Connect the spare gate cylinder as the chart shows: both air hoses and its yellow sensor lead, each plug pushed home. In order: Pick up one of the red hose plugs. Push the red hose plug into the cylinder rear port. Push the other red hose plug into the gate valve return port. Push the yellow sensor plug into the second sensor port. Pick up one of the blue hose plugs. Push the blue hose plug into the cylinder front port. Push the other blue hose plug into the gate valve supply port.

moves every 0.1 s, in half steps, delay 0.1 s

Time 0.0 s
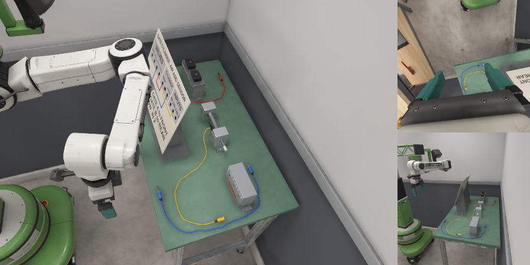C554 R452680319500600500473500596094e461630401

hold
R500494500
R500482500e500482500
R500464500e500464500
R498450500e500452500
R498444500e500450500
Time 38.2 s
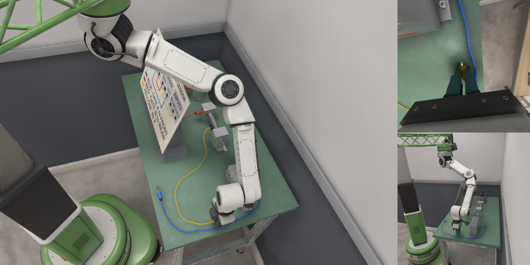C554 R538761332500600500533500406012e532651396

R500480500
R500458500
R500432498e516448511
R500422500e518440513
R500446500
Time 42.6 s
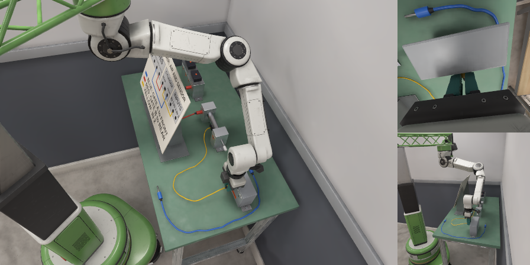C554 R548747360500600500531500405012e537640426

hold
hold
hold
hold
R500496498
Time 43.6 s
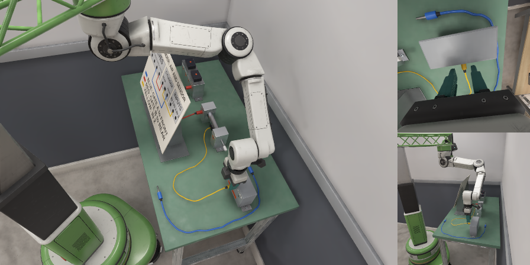C554 R547736360501600500534500406034e537633427

R424458493502448500500
R408482492502438500500
R406492491502436500500e502492476
R404502491502436500500e503498470
R404506491502434500500
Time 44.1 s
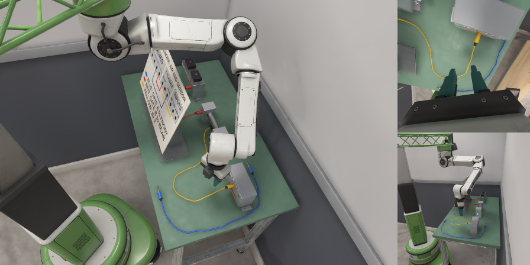C554 R526728358501600502574501433034e538624425

R402506491502434500500
R402506491502434500500
R402508489500436500500e499532461
R405508487500436498500e496540455
R405510487500436498500e492550452
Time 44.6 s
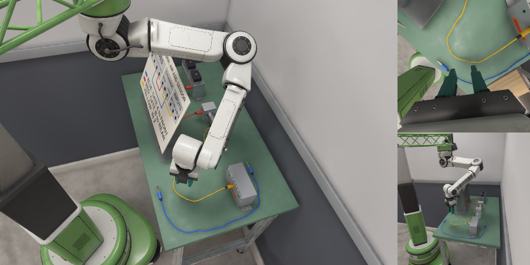C554 R501730355500600503599500485034e538630417

R409514486500436500500e489560457
R427526487500448500500e486562463
R447538491500462500500e485558471
R470538495498480500500
R488528498498492500500
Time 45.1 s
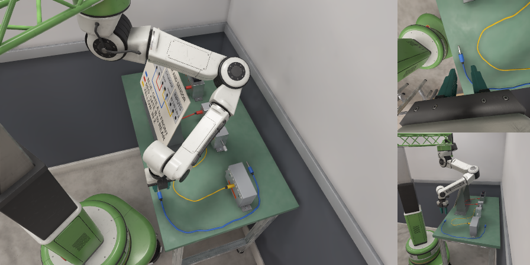C554 R482737352499600503595500530034e535644406

R498516500
R500506500
hold
hold
R500526500
R498554502498500500500
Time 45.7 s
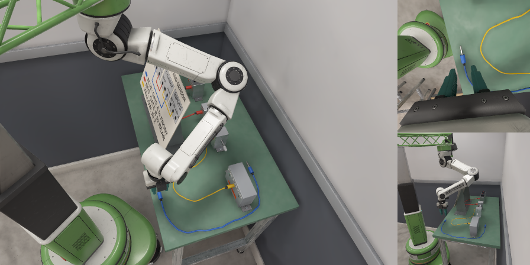C554 R481740352500600502595500532034e534648406

R498578502496500499500e484546497
R498584502e483546495
R500570502e485538495
R500548502
R500524500
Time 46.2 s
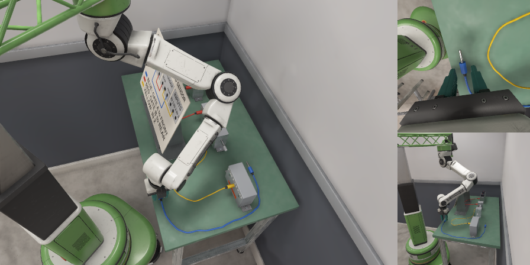C554 R481758353500600500595500532034e531659405

hold
R500500500
R500500500500500500466
hold
hold
hold
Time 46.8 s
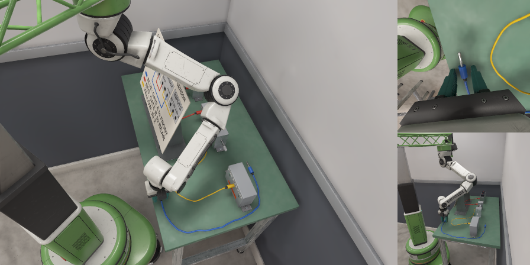C554 R481761353500600500595500532033e530661405

hold
hold
hold
hold
R500496500
R500478500
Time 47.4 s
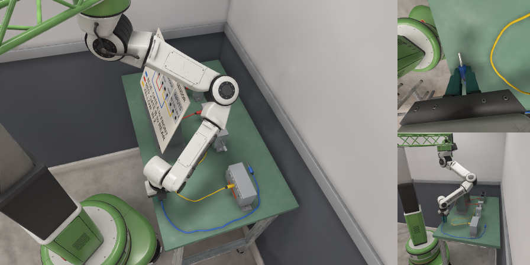C554 R481761353500600500595500532014e530661405

R500458500
R500434500e516460503
R500422500e518452501
R500446500
R498480500
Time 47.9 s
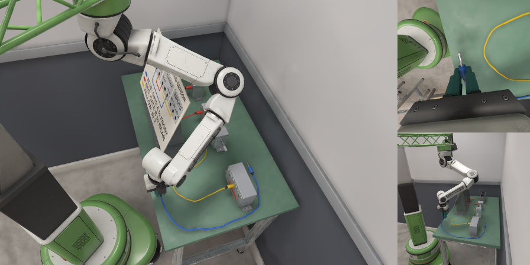C554 R481747353500600500595500532014e533653406

hold
hold
hold
hold
R500476498498502500500
R504452499498504502500
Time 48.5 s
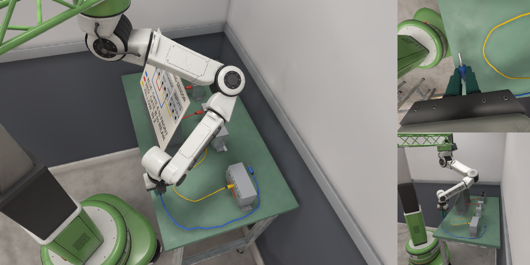C554 R481746353500600500595500532014e533652406

R525434507498516502500e518438522
R550430515500530502500e522414534
R580438529500544502500e520402558
R598456544500556502500
R604470557498564502500
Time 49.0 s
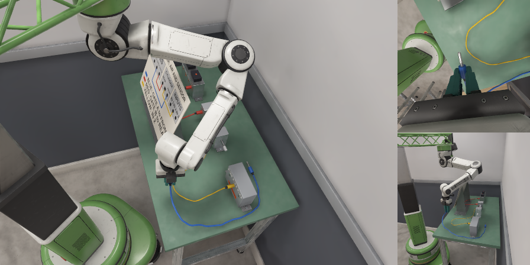C554 R493730357498600499600502506014e538635414

R601476563496566501500e494428592
R594480567494568501500e487436597
R589484571492568501500e479452596
R582488574490566500500e473466597
R578490573490566500500e469476596
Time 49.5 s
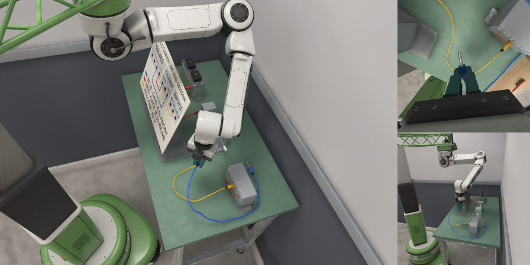C554 R519724374496600496586501449014e536617439

R567496581492566499500e465486591
R549504592492566497500e460494586
R511520599496558497500e453518593
R474534603503548496500e452530585
R449554594507536495500e454552573
